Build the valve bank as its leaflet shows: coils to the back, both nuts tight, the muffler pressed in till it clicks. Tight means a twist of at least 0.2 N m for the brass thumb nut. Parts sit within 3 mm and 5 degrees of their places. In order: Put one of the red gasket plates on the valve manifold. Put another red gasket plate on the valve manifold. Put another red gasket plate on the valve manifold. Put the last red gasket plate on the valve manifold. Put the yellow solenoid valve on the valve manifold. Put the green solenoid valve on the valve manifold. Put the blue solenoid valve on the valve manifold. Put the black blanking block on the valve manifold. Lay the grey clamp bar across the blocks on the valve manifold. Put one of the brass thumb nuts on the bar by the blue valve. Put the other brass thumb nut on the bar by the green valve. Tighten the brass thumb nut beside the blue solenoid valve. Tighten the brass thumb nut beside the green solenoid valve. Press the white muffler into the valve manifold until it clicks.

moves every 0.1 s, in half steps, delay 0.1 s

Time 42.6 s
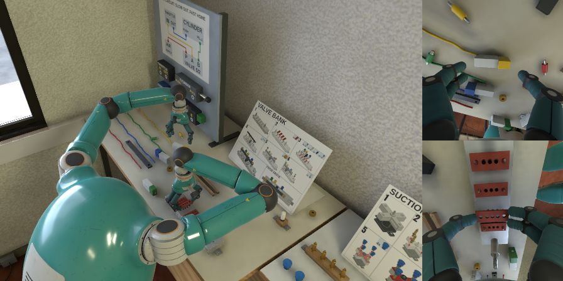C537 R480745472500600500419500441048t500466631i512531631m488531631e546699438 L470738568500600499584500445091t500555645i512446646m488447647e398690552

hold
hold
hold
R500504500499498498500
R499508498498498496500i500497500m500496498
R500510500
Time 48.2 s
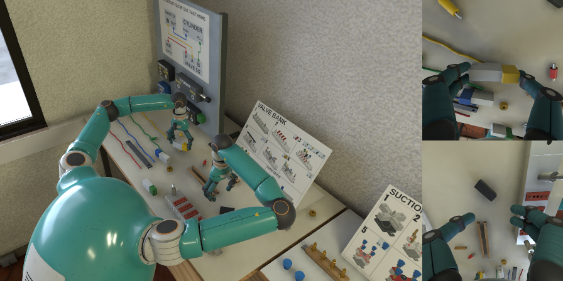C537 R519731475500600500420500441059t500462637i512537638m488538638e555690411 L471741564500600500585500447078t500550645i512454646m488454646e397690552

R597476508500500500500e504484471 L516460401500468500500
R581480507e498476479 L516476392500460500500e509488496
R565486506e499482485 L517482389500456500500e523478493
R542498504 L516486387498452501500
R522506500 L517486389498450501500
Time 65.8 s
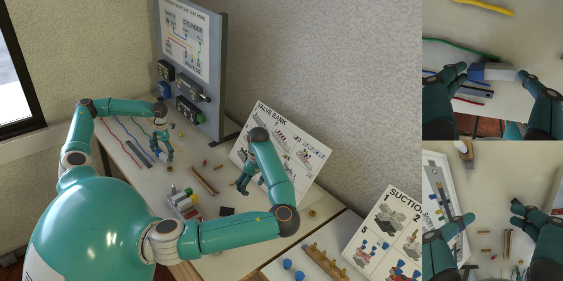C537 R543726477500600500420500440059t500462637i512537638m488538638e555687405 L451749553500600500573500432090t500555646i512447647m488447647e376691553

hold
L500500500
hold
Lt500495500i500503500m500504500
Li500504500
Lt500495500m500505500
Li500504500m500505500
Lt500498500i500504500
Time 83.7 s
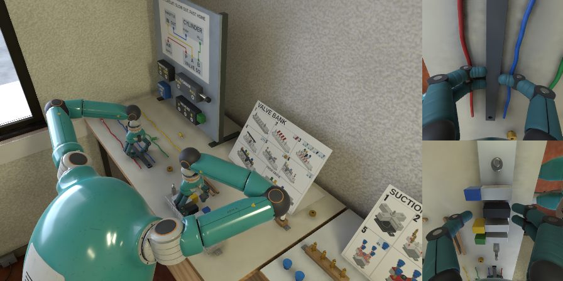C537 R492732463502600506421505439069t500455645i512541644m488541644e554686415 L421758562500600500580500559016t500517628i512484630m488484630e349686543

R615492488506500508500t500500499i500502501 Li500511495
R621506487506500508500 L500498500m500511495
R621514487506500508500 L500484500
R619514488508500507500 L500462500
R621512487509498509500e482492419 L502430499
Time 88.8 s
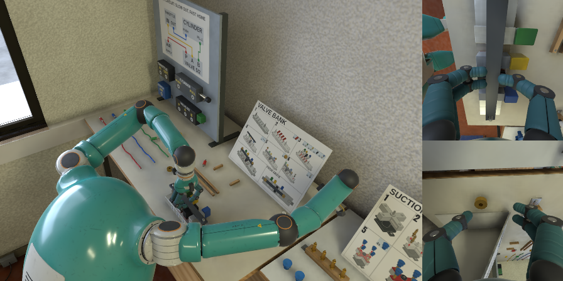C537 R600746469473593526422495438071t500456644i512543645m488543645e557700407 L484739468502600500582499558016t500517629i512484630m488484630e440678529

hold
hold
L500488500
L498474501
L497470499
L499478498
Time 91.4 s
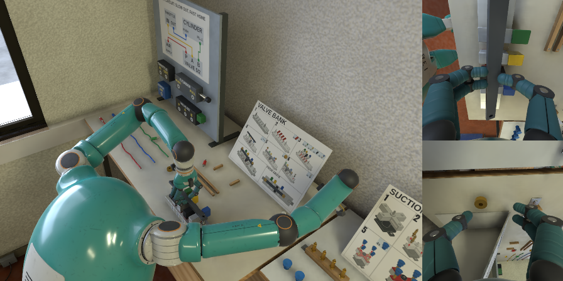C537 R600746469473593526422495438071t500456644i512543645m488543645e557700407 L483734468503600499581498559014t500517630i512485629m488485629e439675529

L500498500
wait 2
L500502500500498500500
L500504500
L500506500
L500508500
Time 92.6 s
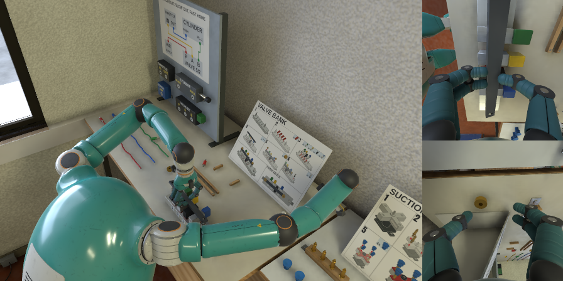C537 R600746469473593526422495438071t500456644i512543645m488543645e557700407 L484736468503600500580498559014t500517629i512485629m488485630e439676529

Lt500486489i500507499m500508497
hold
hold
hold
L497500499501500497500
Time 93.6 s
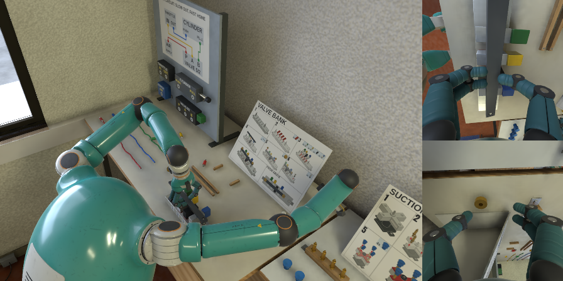C537 R600746469473593526422495438071t500456644i512543645m488543645e557700407 L484736468515599508580483558015t500517629i512485630m488484631e439673528

L500498500512502483500
L500500500507502488500
L500500500503500492500
L498500501501500497500
hold
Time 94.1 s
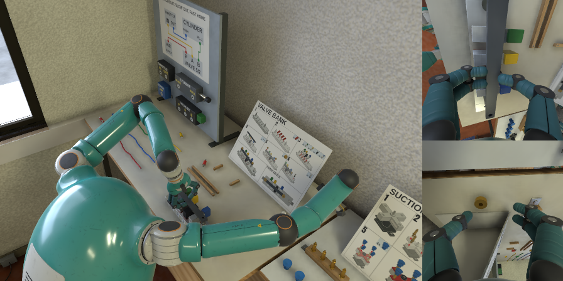C537 R600746469473593526422495438071t500456644i512543645m488543645e557700407 L484736468525596514578472556015t500517629i512484631m488484631e438670527

hold
hold
L500500500496500504500
L500504500493500508500
L500508500
L500510500
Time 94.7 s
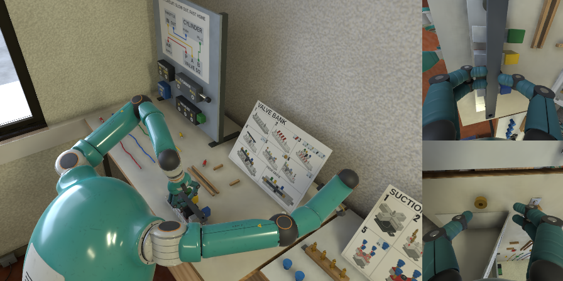C537 R600746469473593526422495438071t500456644i512543645m488543645e557700407 L484736468521597511579476557015t500517629i512484631m488484631e438672528

L498508501m500509495
L498508501
L500510500
L500510500
L500510500
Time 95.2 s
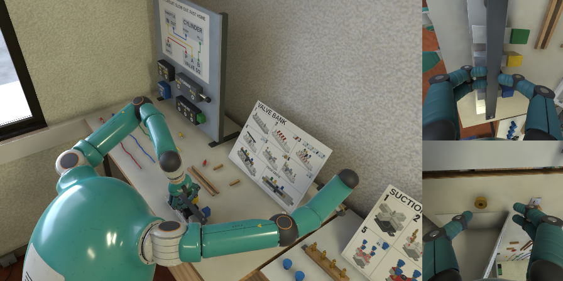C537 R600746469473593526422495438071t500456644i512543645m488543645e557700407 L484739468521597511579477557015t500517629i512485631m488485630e439673528

L498512501
L500500500
L500498500
hold
hold
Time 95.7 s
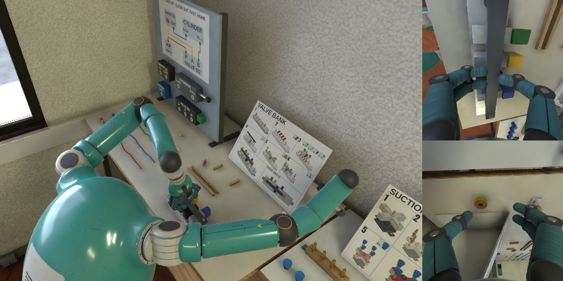C537 R600746469473593526422495438071t500456644i512543645m488543645e557700407 L484739468521597511579477557015t500517629i512485630m488485630e439674528

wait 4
L502500499500498500500
hold
hold
L499502498
L499506498
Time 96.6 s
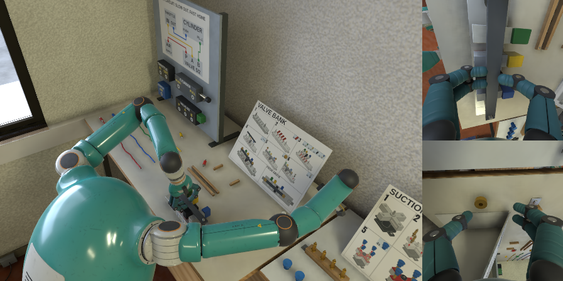C537 R600746469473593526422495438071t500456644i512543645m488543645e557700407 L484739468521597511578477558015t500517629i512485631m488485630e439674528

L500508500
L500508500
L498508501
L498508501
L500500500
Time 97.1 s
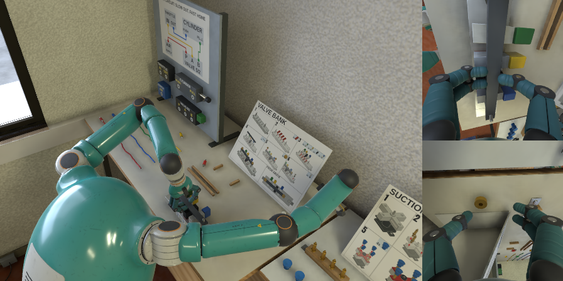C537 R600746469473593526422495438071t500456644i512543645m488543645e557700407 L484740467521597511578476557015t500517629i512485630m488485630e440675528

hold
hold
hold
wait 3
R501510502
R501520502
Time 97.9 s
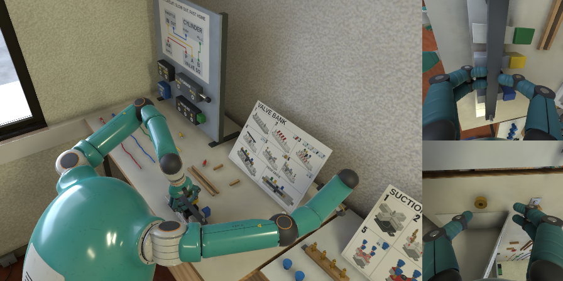C537 R600746469473593526422495438071t500456644i512543645m488543645e557700407 L484740467521597511578477557015t500517629i512485630m488485630e440674528

R499526503
R499528503
R501524502
R501516502
R500510500
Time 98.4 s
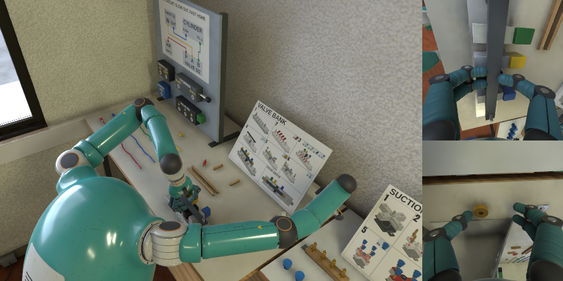C537 R600753470473593526422495438071t500456644i512543645m488543645e557703408 L484740467521597511578477557015t500517629i512485630m488485630e440674528

R499506498
R494502492
R487500487
R485500483
R482500482
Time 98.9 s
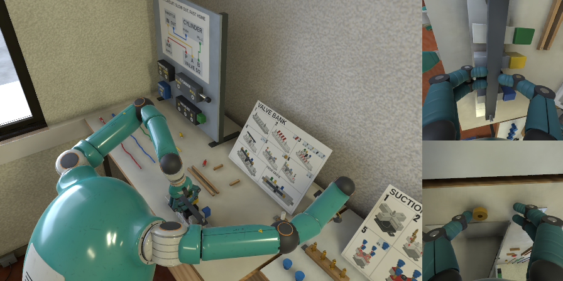C537 R597754467473593526422495438071t500455644i512543645m488543645e557703402 L484740467521597511578477557015t500517629i512485630m488485630e440674528

R482498482
R485498483
R485500483
R483500484
R484500481
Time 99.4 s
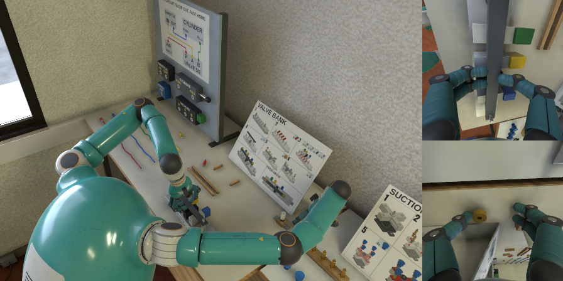C537 R593754462473593526422495438071t500455644i512543645m488543645e557702392 L484740467521597511578477557015t500517629i512485630m488485630e440674528

R482500482
R483500484
R486498485
R490500489
R496498496500498500500
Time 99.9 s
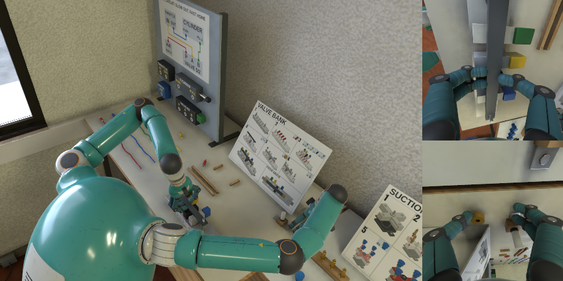C537 R589753458473593526422495438071t500455644i512543645m488543645e556701385 L484740467521597511578477557015t500517629i512485630m488485630e440674528

R501494502
R504488504500500500500
R502480504
R501474502
R504480503493500495500
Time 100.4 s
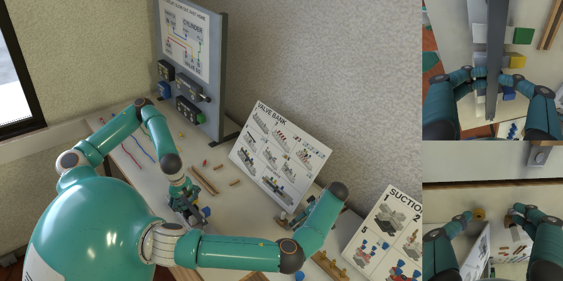C537 R589749459473593526422495438071t500455644i512543645m488543645e556699386 L484740467521597511578477557015t500517629i512485630m488485630e440674528

R505490506487500487500
R507496510479500479500
R510498511473500473500
R509498509474498475500
R508498507480498478500
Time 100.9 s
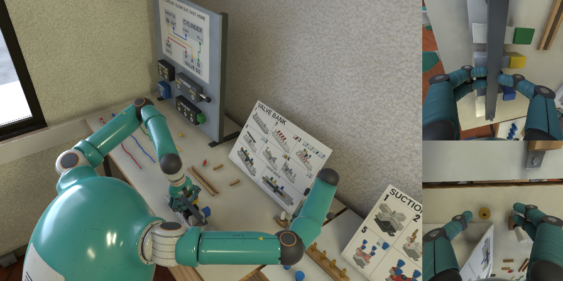C537 R592748460492599508422498438071t500455644i512543645m488543645e557697392 L484740467521597511578477557015t500517629i512485630m488485630e440674528

R507498505486500485500
R504498504490500489500
hold
R500498500497500499500
hold
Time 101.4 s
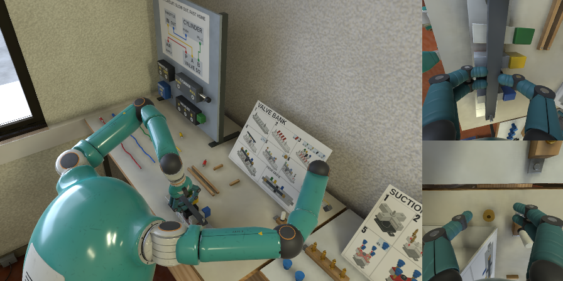C537 R593747461500600500422500438071t500455644i512543645m488543645e557697395 L484740467521597511578477557015t500517629i512485630m488485630e440674528

R500500500
R500502500t500504496i500496494m500495494
R500506500t500509491i500488485m500487485
R499510503500498500500t500512486i500488486
R499512507501496502500t500510489i500489491m500490491
R498510510503494501500t500507493i500492497
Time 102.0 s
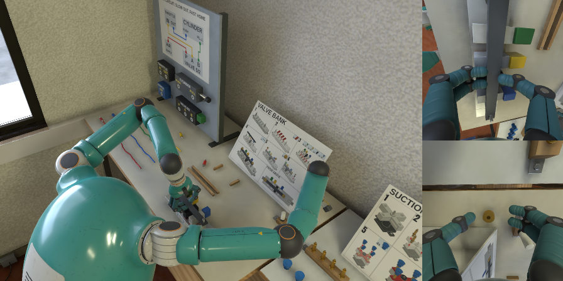C537 R593749461500600500422500437047t500466633i512531632m488531632e557697396 L484740467521597511578477557015t500517629i512485630m488485630e440674528

R498510510503494501500t500503498m500495500
R499510507501494502500t500503500m500496500
R500510509501494502500t500498504i500499500m500499500
R498508510502494499500t500502499i500496499m500495499
R498508510502494499500t500504499i500499500m500499500
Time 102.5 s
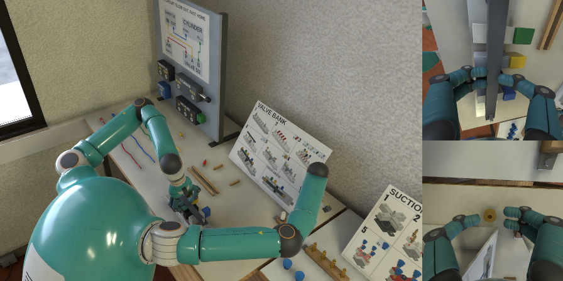C537 R593752464498600501426500433037t500471631i512524631m488525631e557699398 L484740467521597511578477557015t500517629i512485630m488485630e440674528

R497510508501494502500i500498500m500498500
R499512507i500501500m500501500
R500514504500498500500t500501500
R501514502i500501500
R500512500
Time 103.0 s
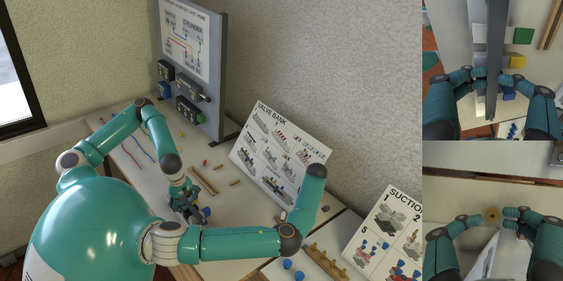C537 R592755466498600502428500430031t500475629i512523630m488524630e557700399 L484740467521597511578477557015t500517629i512485630m488485630e440674528

R500512500
R500512500
R500508500 Lt500486489i500507498m500508497
hold
hold
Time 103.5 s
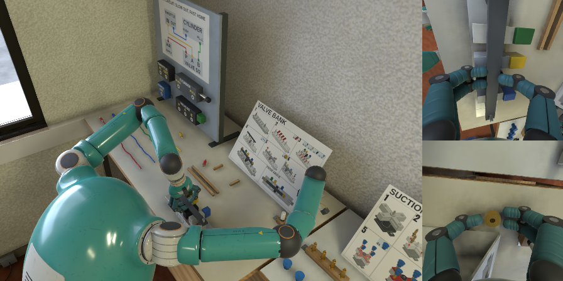C537 R592757466498600502428500430031t500475629i512524630m488524630e557701399 L484740467521597511578477557015t500517629i512485630m488485630e440674528

Rt500504500i500496500m500496500 Lt500489493i500505499m500506498
Rt500505500i500495500m500495500 Lt500496498i500502500m500502500
Lt500501500i500499500m500499500
Rt500503500i500495500m500495500 Lt500502500i500498500m500498500
Rt500502500i500495500m500495500 Lt500503499i500496500m500496500
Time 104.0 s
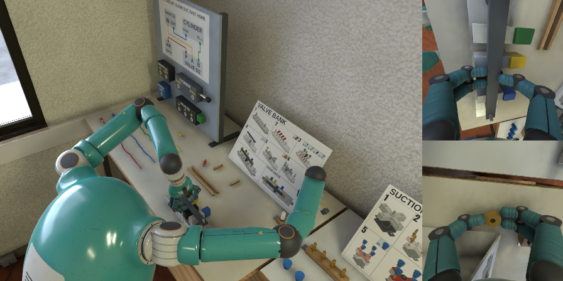C537 R592757466498600502428500430023t500480629i512519630m488520630e557701399 L484740467521597511578477558016t500518630i512485630m488484630e440674528

Rt500502500 L498498501t500504499i500495500m500495500
Rt500497500i500495500m500501500 L499486503i500495501
Ri500495500 L497472508t500503500
Rt500501499i500500499m500498499 L488468530498500501500t500501500
R500496500t500505498i500499499m500496499 L475470557497500504500t500500501
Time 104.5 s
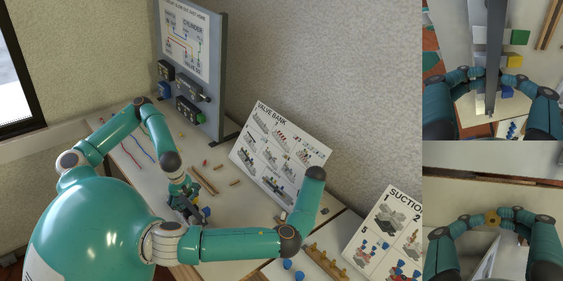C537 R592757466498600502428500430021t500478630i512513631m488519631e557701399 L483736469521597511578477557026t500523629i512479630m488479630e436672530

R500480500 L461476584495500509500
R498456501t500503499 L454478601493500512500
R496426500t500504499m500496498 L450478607492500515500
R491408495501496502500i500498499m500495498 L452478606491500518500
R480414487500482500500 L452480606491500518500
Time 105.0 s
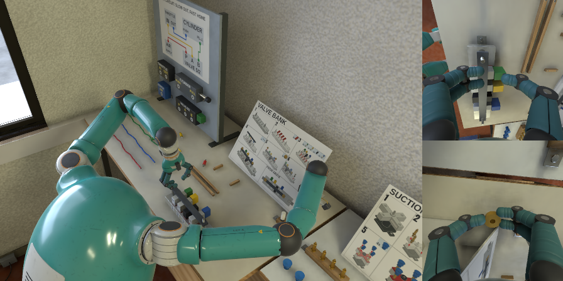C537 R592745466498600502429500430018t500481629i512514630m488517631e557696399 L472730494511599505580488559026t500522629i512479631m488479630e411675546

R471436481500464500500t500505498i500497499m500494498 L455482603492500515500e414508525
R464458477502446499500 L461486588496500511500e429502515
R463472476502436499500i500496499 L468490571497500508500e446502509
R464482477499432498500 L478498546
R465490479499432498500t500506497i500496498 L488506526
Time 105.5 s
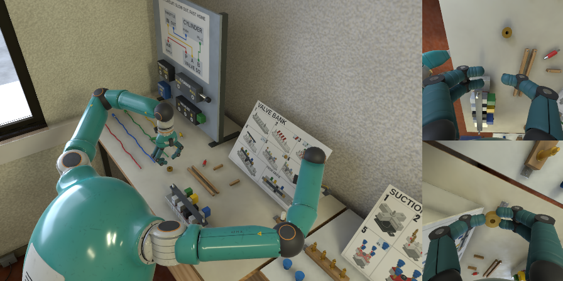C537 R583732460499600502465502406017t500481630i512513630m488517631e556691390 L461726517501600499581500559026t500522629i512479631m488479630e393677550

R467494478500430500500m500494497 L496506511
R468494480500432500500t500507497i500495497m500493497
R468496480502432499500
R468498480501432497500e492484470
R471496481499432498500
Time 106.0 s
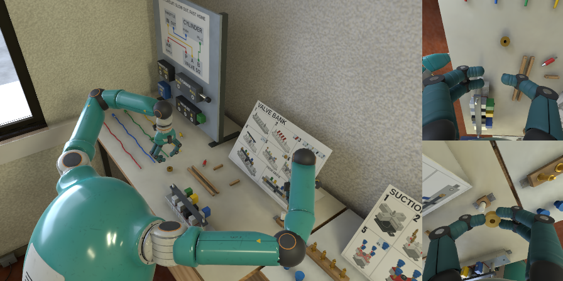C537 R574730454500600502529502404017t500481630i512513630m488517631e554688382 L460727519501600499581500559026t500522629i512479631m488479630e392677550

R471496483500430500500
R471498483500430500500 L500500500
R471498483499432498500
R471498481499432498500
R471496483500432500500
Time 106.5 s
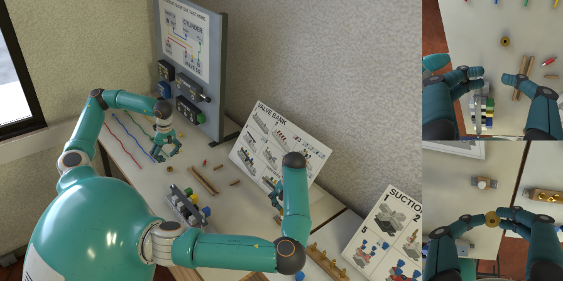C537 R566730449501600501581500441017t500481630i512513630m488517631e552686375 L460727519501600499581500559026t500522629i512479631m488479630e392677550

R471496483500430500500
R471498483499432498500
R471498483497432499500
R471498483497432499500
R471498481497432499500
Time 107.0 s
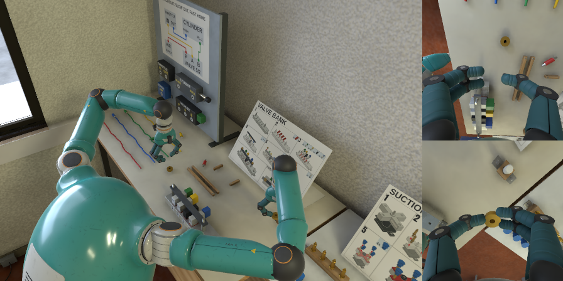C537 R559729445501600501600499501017t500481630i512513630m488517631e550684370 L460727519501600499581500559026t500522629i512479631m488479630e392677550

R470496479500430500500
R468496480500430500500
R468498480497432499500
R468496480497432499500
R468496480498432501500
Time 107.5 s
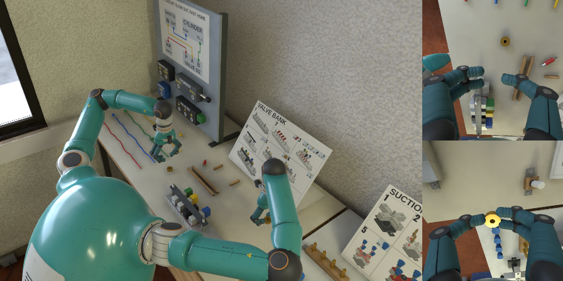C537 R550728439502600501579498561017t500481630i512513630m488517631e547681364 L460727519501600499581500559026t500522629i512479631m488479630e392677550

R464498477498432501500
R462498477497434499500
R464496477497440499500
R468496480500450500500
R475498486500466500500
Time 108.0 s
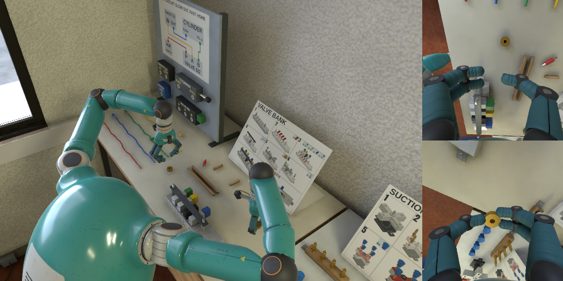C537 R541728433503600500531499595017t500481630i512513630m488517631e541676357 L460727519501600499581500559026t500522629i512479631m488479630e392677550

R484498490498478501500
hold
R499500498
R500500500500500500500
hold
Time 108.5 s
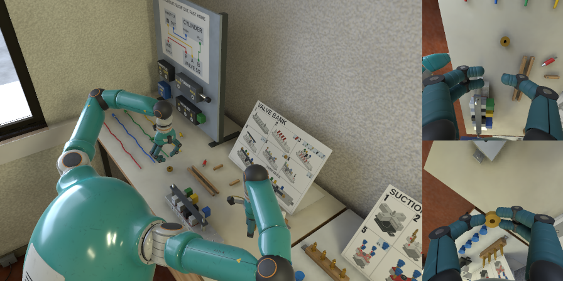C537 R538727431503600500517499599017t500481630i512513630m488517631e540675356 L460727519501600499581500559026t500522629i512479631m488479630e392677550

R500500500
B499503500
B497509500
B495516500
B493522500
B492527500
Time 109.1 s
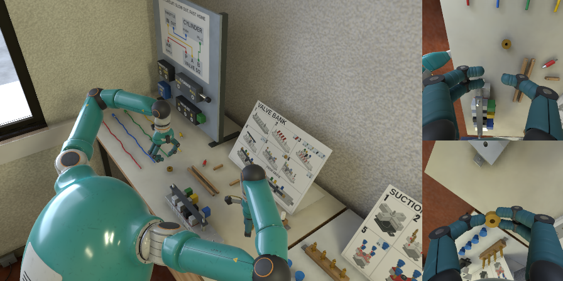C537 R534728433502600500517499599017t500481630i512513630m488517631e534675358 L456727521501600499581500559026t500522629i512479631m488479630e386677553

B491531500
B490534500
B489535500
B489535500
B490533500
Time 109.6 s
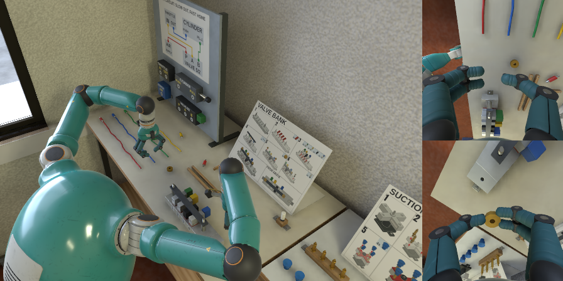C537 R516727440503600500517499599017t500481630i512513630m488517631e517675366 L439727528501600499581500559026t500522629i512479631m488479630e369677560

B491530500
B492526500
B494522500
B495516500
B497509500
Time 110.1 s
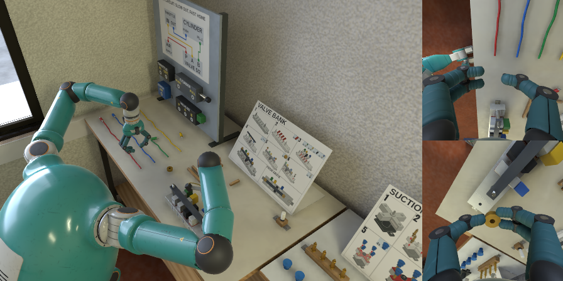C537 R502727446503600500517499599017t500481630i512513630m488517631e504675371 L425727534501600499581500559026t500522629i512479631m488479630e356677565

hold
hold
hold
hold
hold
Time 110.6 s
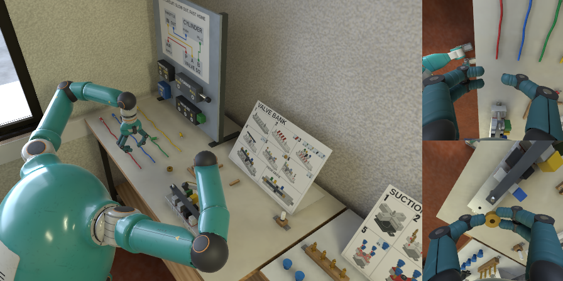C537 R501728446503600500517499599017t500481630i512513630m488517631e504675371 L424727534501600499581500559026t500522629i512479631m488479630e356677566

R497510499 L513508500500494500500t500503500i500497500m500497500
R499520498 L533516499500484500500
R498522496 L553526498500468500500
R498518496 L568534498501454502500
R499510498 L576540496501444502500
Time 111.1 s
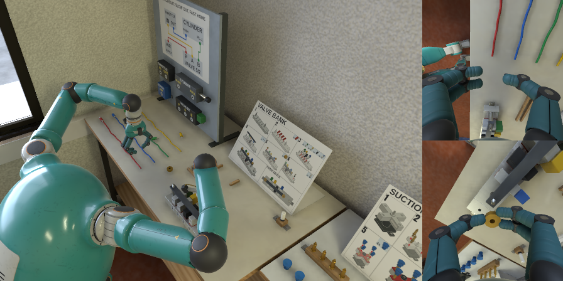C537 R501731446503600500517499599017t500481630i512513630m488517631e503675371 L432731534500600499570500572031t500525629i512476631m488476630e366680565

R500504500 L577540498502442499500
L575538499502442499500
L575538499502446499500
L568536498502456499500
L556532497502470499500
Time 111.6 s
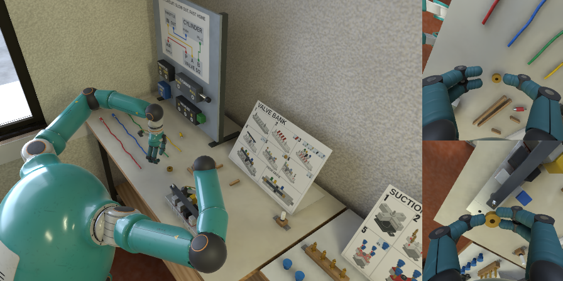C537 R501732446503600500517499599017t500481630i512513630m488517631e503675371 L453742534499600499525501597032t500525629i512476631m488476630e384684559

L538526499502484499500
L520520499
L506512499
hold
hold
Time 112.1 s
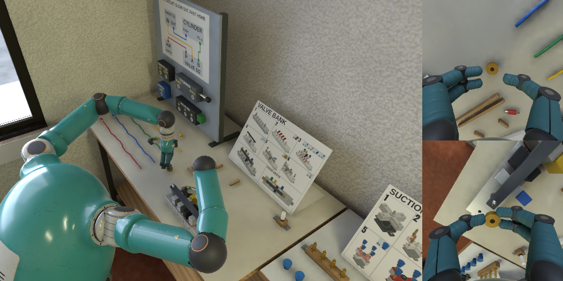C537 R501732446503600500517499599017t500481630i512513630m488517631e503675371 L460747533499600500514500599032t500525629i512476631m488476630e389687557

hold
R498500501499500498500
R493502504
R489502505499502498500
R491502504
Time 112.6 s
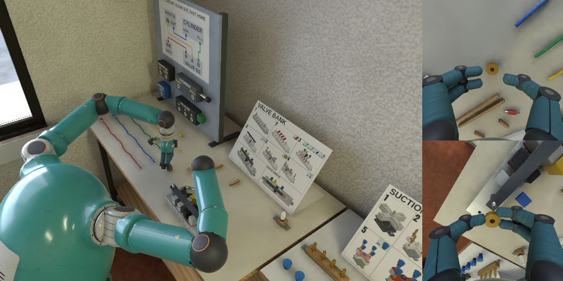C537 R499733446504600500518500598017t500481630i512513630m488517631e504675372 L460747533500600500514500599032t500525629i512476631m488476630e389687557

R491504504
R491504504
R491506504
R493508504
R496510502
